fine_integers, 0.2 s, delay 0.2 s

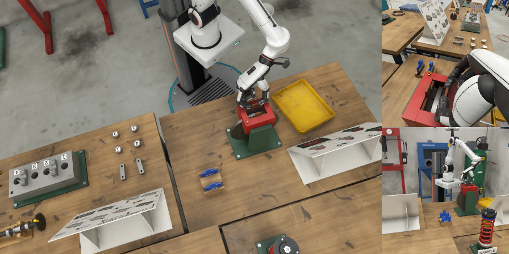R 597 -175 290, 45 -22 -87, -45 -89 0, 7, tips 25 46 154, 25 85 156, 9 63 90, -14 59 80, -31 59 73. Camera 1025 -675 1440, -42 18 -89, 63 76 -14
59725,-17450,29021,28492,-6760,7590,697,2465,4573,15421,2521,8533,15608,934,6266,9019,-1436,5898,8036,-3097,5925,7309

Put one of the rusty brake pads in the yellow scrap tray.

59723,-17448,34309,28501,-6772,7616,0,2641,5915,14872,2831,7218,14955,934,6401,8901,-1437,6048,7908,-3076,5987,7261
